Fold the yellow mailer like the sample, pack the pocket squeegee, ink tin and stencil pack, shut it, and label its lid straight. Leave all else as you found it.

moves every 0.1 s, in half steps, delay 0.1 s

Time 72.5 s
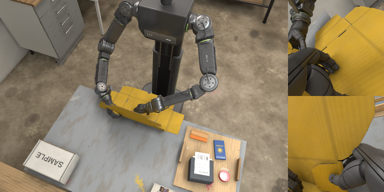C557 R463794406583550476473500404006t512536603i517560605m505547606r490554601l477553592e441758511 L496802412499600500596501471054t512498604i517432606m503431605r489432602l477430592e585730416

R504502499 Lt500492500m500498501
Rt500514495i500499500l500499500 Lt501490500
Lt501489500
Lt501490500i500502500m500499501
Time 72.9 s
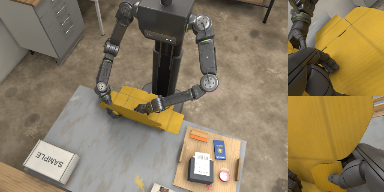C557 R463794406583550476473500404005t513536604i517560605m506547607r490554601l477553592e447760511 L496802412498600500596502471051t512494604i517431606m503430605r489432602l477430592e585730416

Lt501490500
Lm500500501
R507500500t500509496m498490496 Lt501491500i500503500
R505500504t500503499m499497499 Lm500501501
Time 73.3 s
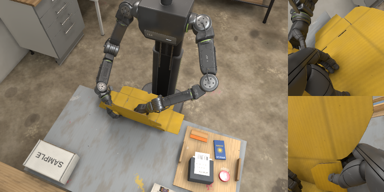C557 R463794406583550476473500404005t513536604i517560605m505548607r490554601l477552592e447761511 L496802412499600500596501471046t513490604i518431606m503431605r489432602l477430592e585730416

R503500508t500499500i500501500m501500500r500501500l500501500 Lt500492500
R500502512500502500500t500498500i500502500m502501499r500502500l500502500 Lt500493500m500501501
R498502516t500497500i500503500m501501499r500503500l500503500
R497502517t500497500i500503500m501501499r500503500l500503500 Li500504500m500502501
